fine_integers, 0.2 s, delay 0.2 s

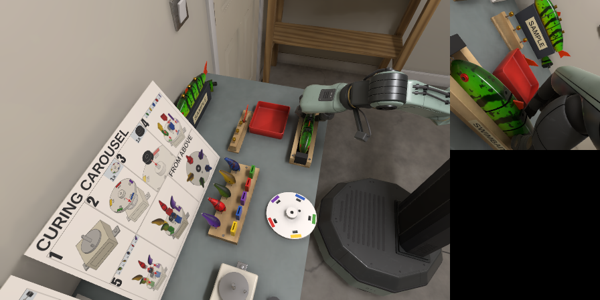R 476 77 52, 5 -44 -90, 100 -2 7, 11, tips 19 35 148, 21 77 150, 9 54 76, -13 51 68. Base. Camera 507 693 669, 24 -55 -80, -94 -32 -6
47611,7728,5230,19799,19096,-3856,1087,1877,3523,14805,2060,7681,14979,852,5359,7605,-1345,5131,6755,0,0,0

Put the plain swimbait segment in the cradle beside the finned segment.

47603,7882,5246,19791,19124,-3838,1275,1878,3415,14807,2058,7794,14984,851,5320,7630,-1340,5047,6804,-4,0,4
